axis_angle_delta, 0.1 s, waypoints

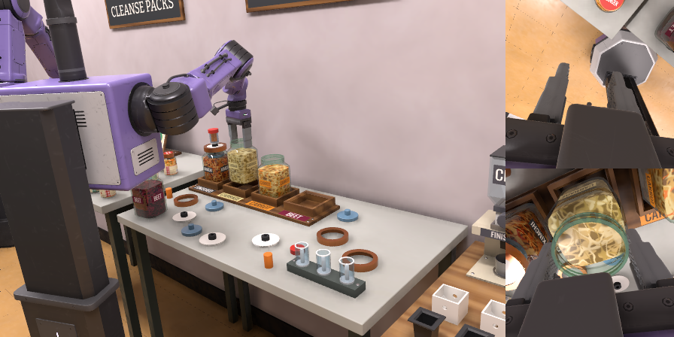R 645 -164 187, 0 0 -100, -58 -81 0, 79. L 381 329 262, 0 0 -100, 0 -100 0, 46. Base. Camera -824 -778 593, 89 35 -30, 34 -94 -9

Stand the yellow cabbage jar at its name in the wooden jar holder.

right position: -0.1 0.0 0.6; rotation: 0.15 0.08 0.99 0.5; gripper: 6.8
left position: -0.1 0.0 0.0; rotation: 0.08 -0.99 0.09 0.3
base: 0.1 0.0 0.0
